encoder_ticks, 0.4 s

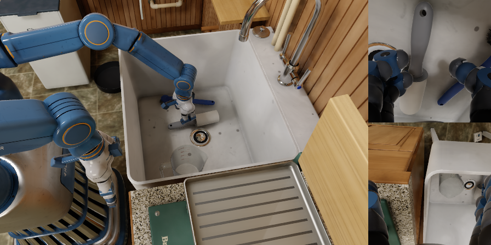R joints 1 5 12 126 -29 51 -61, 368 -171 414, 10 0 -100, 0 100 0, 115, tips 0 -72 116, 15 70 117, -15 70 117. L joints 10 77 12 57 -44 55 -48, 601 177 96, -4 5 -100, -34 94 6, 43, tips 0 34 116, 15 -32 117, -15 -32 117. Torso joints 79. Camera 487 -441 1009, 10 52 -85, 98 -17 1
2054,2106,2187,3477,1723,2633,1355,115,0,-72,116,15,70,117,-15,70,117,2160,2928,2186,2691,1544,2674,1501,43,0,34,116,15,-32,117,-15,-32,117,79

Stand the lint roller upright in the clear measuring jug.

2054,2105,2187,3477,1723,2633,1355,115,0,-72,116,15,70,117,-15,70,117,2187,2916,2211,2774,1511,2605,1379,43,0,34,116,15,-32,117,-15,-32,117,79
